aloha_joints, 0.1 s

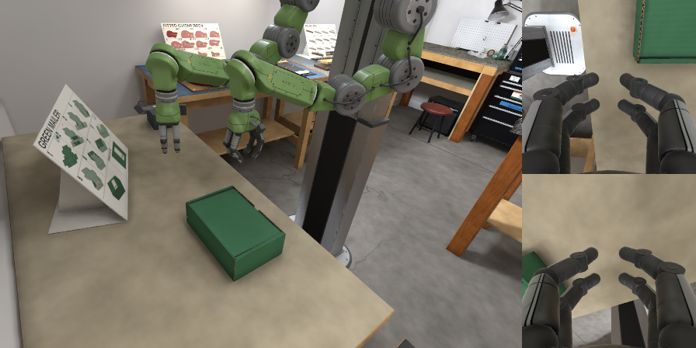R joints -8 24 29 52 131 132 -109, 606 -123 150, 0 0 -100, -36 -93 0, 24, tips 19 -20 147, 18 20 146, -18 20 147, -18 -20 147. L joints -21 -17 71 55 61 -147 -100, 446 49 165, -7 0 -100, 100 -1 -7, 24, tips 19 20 147, 18 -20 147, -18 -19 147, -18 20 147. Torso joints 800. Base. Camera 890 672 611, -53 -64 -56, -80 59 9
[-0.375, -0.298, 1.234, 0.955, 1.057, -2.557, -1.742, 0.19, 0.019, 0.020, 0.147, 0.018, -0.020, 0.147, -0.018, -0.019, 0.147, -0.018, 0.020, 0.147, -0.140, 0.412, 0.508, 0.914, 2.294, 2.309, -1.909, 0.19, 0.019, -0.020, 0.147, 0.018, 0.020, 0.146, -0.018, 0.020, 0.147, -0.018, -0.020, 0.147, 0.800, 0.000, 0.000, 0.000]

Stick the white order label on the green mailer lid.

[-0.375, -0.299, 1.235, 0.956, 1.057, -2.557, -1.742, 0.19, 0.019, 0.020, 0.147, 0.018, -0.020, 0.147, -0.018, -0.020, 0.147, -0.018, 0.020, 0.147, -0.140, 0.411, 0.509, 0.915, 2.294, 2.310, -1.910, 0.19, 0.019, -0.020, 0.147, 0.018, 0.020, 0.147, -0.018, 0.020, 0.147, -0.018, -0.020, 0.147, 0.800, -0.023, -0.054, -0.021]
